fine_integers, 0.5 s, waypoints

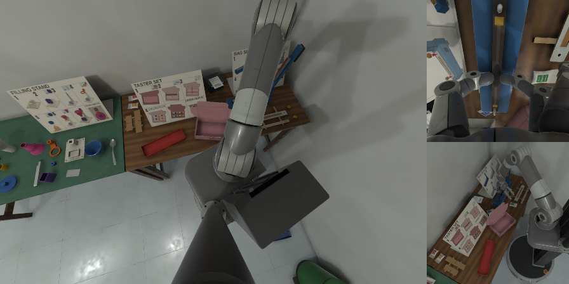R 433 -421 75, 0 0 -100, -97 26 0, 10, tips 0 -20 158, 30 120 161, 0 13 160, -30 117 164. Camera -12 128 912, 31 -19 -93, -51 -86 0
43330,-42059,7454,19085,-24932,-39,1043,0,-2025,15825,3035,11954,16115,0,1347,16007,-3034,11678,16377

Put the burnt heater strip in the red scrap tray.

43330,-42077,10250,19082,-24932,-38,0,0,-1466,15589,3034,11056,16762,0,493,15624,-3034,11416,16550
